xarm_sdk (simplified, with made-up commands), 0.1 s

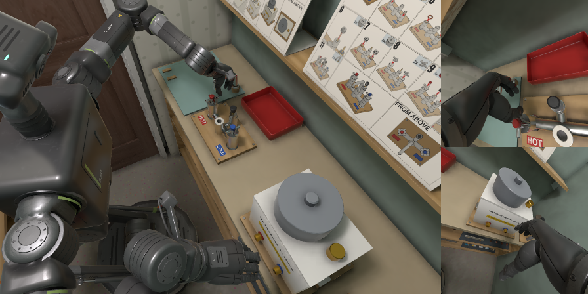R 363 -293 237, 0 0 -100, 100 0 0, 96, tips 15 -12 123, 21 106 124, 4 106 125, -13 107 122, -28 104 102. L 471 326 146, -1 0 -100, -71 -70 0, 31, tips 15 -24 124, 24 -70 125, 6 -70 125, -10 -40 66, -21 -39 60. Base. Camera 347 -406 834, 8 56 -82, 99 -17 -2
right.set_servo_cartesian([362.5, -293.3, 236.9, -179.8, -0.2, 90.0])
right.set_gripper_position(850)
right.move_thumb(14.9, -12.1, 123.1)
right.move_index(21.1, 105.7, 124.2)
right.move_middle(4.0, 106.3, 125.3)
right.move_ring(-12.5, 106.7, 121.6)
right.move_little(-28.2, 104.4, 102.2)
left.set_servo_cartesian([471.4, 326.1, 145.9, 179.9, 0.5, -45.5])
left.set_gripper_position(278)
left.move_thumb(15.2, -23.6, 124.3)
left.move_index(23.6, -70.1, 125.4)
left.move_middle(6.5, -70.1, 125.1)
left.move_ring(-9.7, -40.2, 66.1)
left.move_little(-21.4, -39.0, 59.6)
base.move(0.0, 0.0, 0.0)

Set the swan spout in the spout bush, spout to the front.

right.set_servo_cartesian([362.4, -293.3, 236.7, -179.8, -0.1, 90.0])
right.move_thumb(14.9, -12.0, 123.1)
left.set_servo_cartesian([474.4, 335.8, 148.3, 179.9, 0.5, -55.5])
left.set_gripper_position(286)
left.move_thumb(15.3, -22.8, 124.3)
left.move_index(23.5, -70.2, 125.5)
left.move_middle(6.4, -70.4, 124.9)
left.move_ring(-9.7, -40.2, 66.6)
left.move_little(-21.2, -38.8, 60.2)
